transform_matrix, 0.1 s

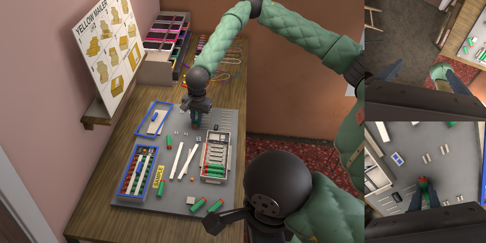R 733 -136 37, 0 0 -100, 94 -34 0, 17. L 630 536 325, 0 0 -100, 0 -100 0, 110. Camera 741 786 865, 4 -74 -67, -100 -4 -2
right matrix: 0.340 0.940 -0.003 0.733 0.940 -0.340 -0.002 -0.136 -0.003 -0.002 -1.000 0.037; gripper: 0.017
left matrix: 1.000 0.000 -0.001 0.630 0.000 -1.000 -0.001 0.536 -0.001 0.001 -1.000 0.325; gripper: 0.110

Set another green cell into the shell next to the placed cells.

right matrix: 0.340 0.940 -0.004 0.733 0.940 -0.340 -0.002 -0.135 -0.003 -0.003 -1.000 0.052; gripper: 0.014
left matrix: 1.000 0.000 -0.002 0.630 0.000 -1.000 -0.002 0.536 -0.002 0.002 -1.000 0.325
